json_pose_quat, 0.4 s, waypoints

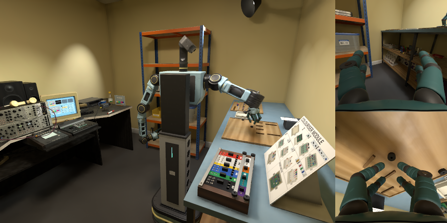R 354 -517 911, 18 -18 -97, 70 71 0, 25, tips 19 -21 131, 19 21 132, -19 21 131, -19 -21 131. L 205 260 733, 83 -54 10, -55 -84 4, 112, tips 19 66 131, 19 -66 131, -19 -66 131, -19 66 131. Base. Camera -1157 -463 1401, 86 43 -28, 44 -90 -2
{"right": {"position": [0.354, -0.517, 0.911], "rotation": [0.118, 0.377, 0.917, -0.049], "gripper": 0.025, "thumb": [0.019, -0.021, 0.131], "index": [0.019, 0.021, 0.132], "middle": [-0.019, 0.021, 0.131], "ring": [-0.019, -0.021, 0.131]}, "left": {"position": [0.205, 0.260, 0.733], "rotation": [0.224, 0.648, -0.179, 0.706], "gripper": 0.112, "thumb": [0.019, 0.066, 0.131], "index": [0.019, -0.066, 0.131], "middle": [-0.019, -0.066, 0.131], "ring": [-0.019, 0.066, 0.131]}, "base": [0.000, 0.000, 0.000]}

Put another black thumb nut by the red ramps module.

{"right": {"position": [0.358, -0.514, 0.877], "rotation": [0.126, 0.251, 0.959, -0.033], "thumb": [0.018, -0.020, 0.131], "middle": [-0.019, 0.020, 0.130]}, "left": {"rotation": [0.224, 0.647, -0.179, 0.706]}}
